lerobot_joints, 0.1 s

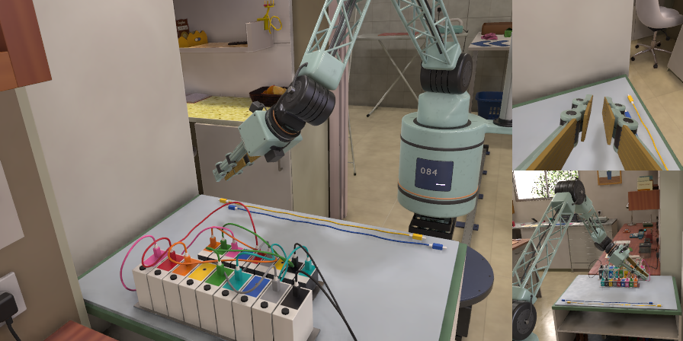R joints 13 46 94 -66 58 -30, 812 -444 166, -9 -77 -63, -92 32 -25, 20. Torso joints 49. Base. Camera 1692 170 597, -80 -47 -38, -48 87 -7
{"j1.pos": 12.7, "j2.pos": 46.2, "j3.pos": 94.3, "j4.pos": -66.0, "j5.pos": 57.5, "j6.pos": -30.1, "grip.pos": 12, "t1.pos": 48.9, "forward.pos": 0.0, "left.pos": 0.0, "turn_left.pos": 0.0}

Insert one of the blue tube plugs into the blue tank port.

{"j1.pos": 11.8, "j2.pos": 48.0, "j3.pos": 99.3, "j4.pos": -75.9, "j5.pos": 59.9, "j6.pos": -26.8, "grip.pos": 12, "t1.pos": 48.8, "forward.pos": 0.1, "left.pos": 0.0, "turn_left.pos": 0.0}
